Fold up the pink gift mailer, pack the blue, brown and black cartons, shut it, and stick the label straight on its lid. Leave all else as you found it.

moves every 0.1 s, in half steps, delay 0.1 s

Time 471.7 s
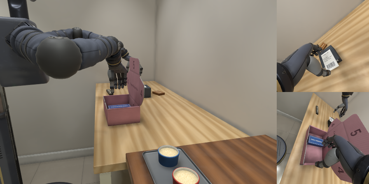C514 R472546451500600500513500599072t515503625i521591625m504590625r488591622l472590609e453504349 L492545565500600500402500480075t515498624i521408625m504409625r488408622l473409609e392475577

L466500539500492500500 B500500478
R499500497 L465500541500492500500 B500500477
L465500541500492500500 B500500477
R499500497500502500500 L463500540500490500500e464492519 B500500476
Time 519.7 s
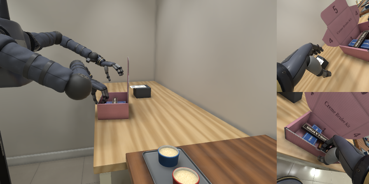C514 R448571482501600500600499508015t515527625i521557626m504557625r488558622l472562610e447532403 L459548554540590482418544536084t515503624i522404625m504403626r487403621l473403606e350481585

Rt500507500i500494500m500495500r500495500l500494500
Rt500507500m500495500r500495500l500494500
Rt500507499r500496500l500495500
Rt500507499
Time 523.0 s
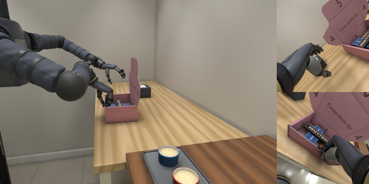C514 R457571469500600500596500527000t516538624i521550625m504549625r488548622l472548608e448528383 L464551543543590490412544520084t515503624i522404625m504403626r487403621l473403606e355489586

Re500502500 Le489530502
Re499498497 Le489528501
Le492528499
Le490532499
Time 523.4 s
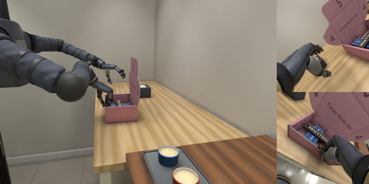C514 R457571469500600500596500527000t516538624i521550625m505549625r488548622l473548608e448528383 L464551543543590490412544520084t515503624i522404625m504403626r487403621l473403606e353496586

Le490532499
Le490530499
Le492530497
Le491534497
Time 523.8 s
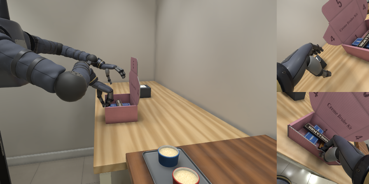C514 R457571469500600500596500527000t516538624i521550625m505549625r488548622l473548608e448528383 L464551543543590490412544520084t515503624i522404625m504403626r487403621l473403606e351502586

Le493532496
Le493530496
Rr501493496 Le494534494
Le492538493
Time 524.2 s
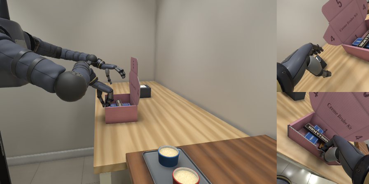C514 R457571469500600500596500527000t516538624i521550625m505549625r488548622l473548608e448528383 L464551543543590490412544520084t515503624i522404625m504403626r487403621l473403606e349509585

hold
hold
hold
hold
R500502500 L525502494500502500500
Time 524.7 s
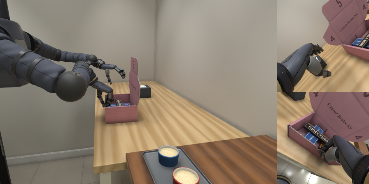C514 R457571469500600500596500527000t516538624i521550625m505549625r488548622l473548608e448528383 L464551543543590490412544520084t515503624i522404625m504403626r487403621l473403606e349512584

R500506500 L550506490500506500500
R500508500 L562510485500508500500
R501512498 L560510485500508500500
R501514498 L553508482500506500500
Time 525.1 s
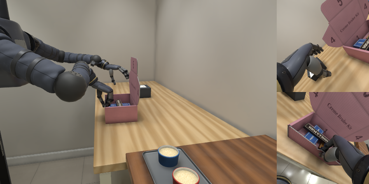C514 R457571470501600501596499527000t516538624i521549625m505549625r488547621l473548608e448528383 L473552540543590488413544523084t515503624i522404625m504403626r487403621l473403606e360516582

R501516498 L543506481500504500500
Rm500492496 L529504478
L516502478
L498500482
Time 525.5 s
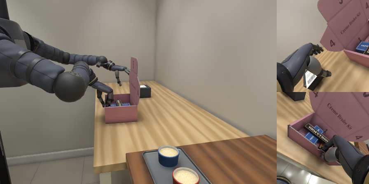C514 R457571470501600501596499527000t516538624i521549625m506549625r488547621l473548608e448528382 L481553536542590487414544526084t515503624i522404625m504403626r487403621l473403606e367519579

L484500486
L477500488
L480502485i499500500
L481502483
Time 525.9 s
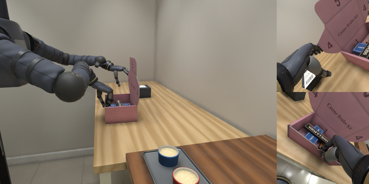C514 R457571470501600501596499527000t516538624i521549625m506549625r488547621l473548608e448528382 L477553533542590487414544525084t515503624i521404625m504403626r487403621l473403606e364520580

L482502479
L483500475502502501500i502499500
R498516499 L486500474
L487500470i503499500
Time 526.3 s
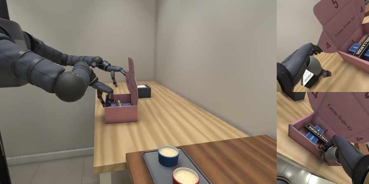C514 R458571470501600501596499527000t516538624i521550625m506549625r488547621l473548608e448528382 L473553529542590487414544525083t515503624i519404625m504403626r487403621l473403606e362521580

L486500466i503499500
L488502462
L491502459
L493500458i501499500
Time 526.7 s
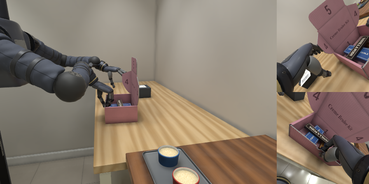C514 R458571470501600501596499527000t516538624i521550625m506549625r488547621l473548608e448528382 L470553523542590487414544526084t515503624i522404626m504403626r487403621l473403606e362524579

L495500460
L498500463
L498502474
Rr502493496 L496502505
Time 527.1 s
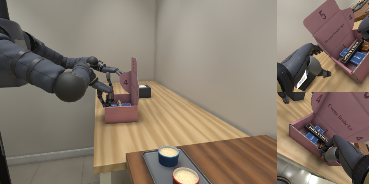C514 R458571470501600501596499527000t516538624i521550625m506549625r488547621l473548608e448528382 L469553515542590488414544526084t515503624i521404626m504403626r487403621l473403606e365527577

L496502543
L494500572i501499499
Ri497474486r500494496 L491500577i500499499
L495500551i499500500
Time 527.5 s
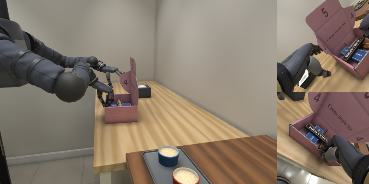C514 R458571470501600501596499527000t516538624i521550625m506549625r489547621l473548608e448528382 L467553524542590488414544526084t515503624i522403625m504403626r487403621l473403606e358521581

L500500519
hold
hold
hold
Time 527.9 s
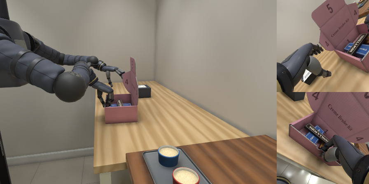C514 R458571470501600501596499527000t516538624i521550625m506549625r487547620l473548608e448528382 L467553529542590488414544526084t515503624i521403625m504403626r487403621l473403606e356519581

L502502501
L502504501
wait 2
Rr502493497
hold
Rt502531485i498480490m499494497r502495497 L499500504499502502500t500494500i500504500m500504500r500505500l500503501
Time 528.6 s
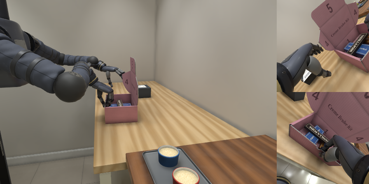C514 R458571470501600501596499527000t516538624i521550625m506549625r487547621l473548608e448528382 L467553529542590488414544526084t515503624i521403625m504403626r487403621l473403606e356519581

R496508499t500511496i499493497m499498499r501498499 L481494519502512507500t500493500i500505500r500506500l500504502
R496502499t500499500i500501500m500501500r500501500l500501500 L462488531506520515500i500505500m500505500r500506500l500503501
Rt500498500i500502500m501502500r499502500l500502500 L449488508507522517500t499494500i500505500m500505500r500506500l500506502
R496496499t500497500i500503500m501503500r499503499l500504500 L444494466507520517500t499494500i500505500m500505500r500506500l500509502
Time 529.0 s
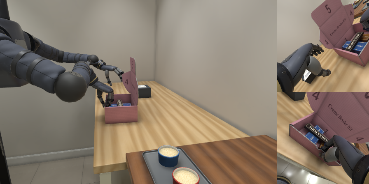C514 R458571470500600500596500527000t516536624i521552626m505550625r487548621l473549608e448528383 L461552533535593486414537535073t516496624i521408625m504408626r487409621l473407608e352511584

R498472499t500496500i500503500m501504500r500503499l499505500 L450502435507512517500t500494500i500505500m500505500r500506500l500508501e511494499
R501444496501498498500t500489500i500515500m500514500r500513500l499515501 L464504425506502519500t500495500i500505500m500505500r500506500l500506500e531506496
R508432482501492496500t500483500i500519500m499516500r500521501l499520501 L483508425505488516500t500495500i500505500m500505500r500505500l500504500
R515436463504484493500t499477500i500520499m499524500r500524501l499526501e505456442 L498510432504478514500t500496500i500505500m500505500r500505500l500505500
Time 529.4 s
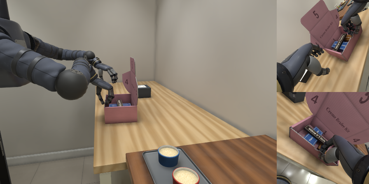C514 R457564469501600501596499528016t516529624i521561626m506560625r486557621l472559609e450524381 L451552519522597489413524542059t515489624i521415625m504415626r487417621l473417609e358512583

R524454443508474490500t499475500i500526500m499525501r501525501l500525500 L507508435502472511500t500496500i500505500m500505500r500505500l500505500
R529472427508468488500t500477500i500525500m499526501r501525501l500525497 L511508436502470511500t500496500i500505500m500505500r500505500l500504500
R529484421508466488500t500487500m499518500r501518500l501516496 L511508436501470511500t500496500i500505500m500505500r500505500l500505500
R529486421509466486500r500512499 L510508440502470511500t500496500i500505500m500506500r500505500l500505500
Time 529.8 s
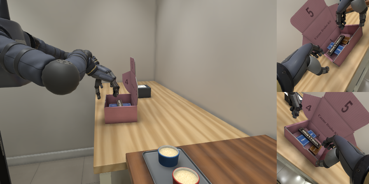C514 R463555456508599506588490546077t515500625i521592626m505591626r487589622l472592608e444516358 L453554506515599494404515523048t515485624i521421625m504421626r487423621l473423609e374521576

R531486422509466486500r500505499 L509510442502472511500t500496500i500505500m500506500r500504500l500504500
R532484420509468486500 L510510440502472511500t500496500i500505500m500506500r500505500l500505500
R538484414510474484500l500501500 L510510440502472511500t500496500i500505500m500506500r500504500l500505500
R545486405511484485500 L507512441503472510500t500496500i500505500m500506500r500504500l500505500e574516432
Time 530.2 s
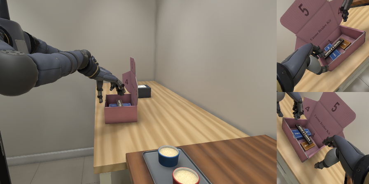C514 R470551440516598515573478565084t515498625i521596626m504597626r487597621l472597606e428508334 L454556493507600498400507502037t515480624i521427625m504428626r487429621l473429609e391528563

R550490403513498486500 L507520449503474510500t500496500i500505500m500506500r500504500l500505500
R551494407513510486500 L505530460502480507500t500496500i500505500m500506500r500504500l500505500
R552500427514518484500 L504534476501488504500t500496500i500505500m500506500r500504500l500505500
R549506449514520484500 L501534492t500496500i500505500m500506500r500504500l500505500
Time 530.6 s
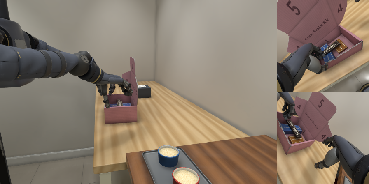C514 R481549420527593524570464562084t515498625i521596626m504597626r487597621l472596607e413502323 L456561483501600500401501486025t515475624i521434625m504436626r487434621l473435609e400531553

R530506474510514491500 L502532501t500496500i500505500m500506500r500504500l500505500
L499532502t500496500i500505500m500506500r500504500l500505500
L500530500t500496500i500505500m500506499r500504500l500505500
L500528500t500496500i500506500m500506499r500504500l500505500
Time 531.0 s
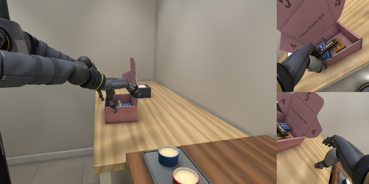C514 R487550415534590526572457553084t515498625i521596626m504597626r487597621l472596607e411502322 L456568483501600500401501485014t515471624i521440626m504443626r488439621l473441609e398534552

L500518500t500495500i500506500m500506500r500504500l500505500
Lt500495500i500506500r500504500
Lt500495500i500506500m500502500r500504500
Lt500496499i500503499m500501499r500507500l500504500
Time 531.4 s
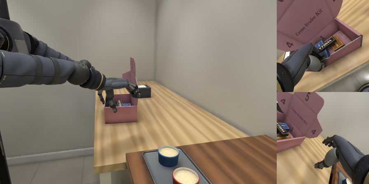C514 R487550415535590526572457554084t515498625i521596626m504597626r487597621l472596607e411502322 L456571483501600500401501485003t515466625i521447626m504449626r487444621l473447609e397535552

Lt502482493i499509495m501505497r500509500l500504500
Lt504468484i498515491m501510495
Lt505462478i498519489m501512493r501507497l501503499
Lt505463479i497518490r502507496
